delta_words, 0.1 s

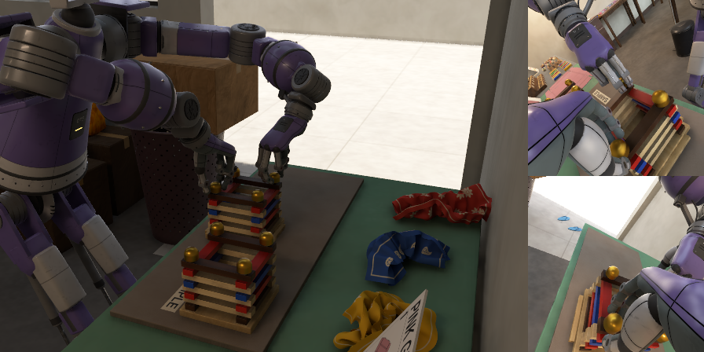R -106 494 1099, 0 100 -1, 67 1 74, 28, tips 14 25 124, 25 68 126, 6 68 125, -10 42 58. L 26 493 1158, 0 100 1, 68 0 74, 26, tips 16 -27 124, 24 -68 126, 6 -67 125, -11 -41 59. Base. Camera 634, 0 39 92, 100 -1 0

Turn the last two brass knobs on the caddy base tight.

R right 1 ccw 14 open 1t500500500i500499500m500500500r500500501 L away 1 ccw 14 open 1t499501500i500500500m500499500r501501506 B500500500
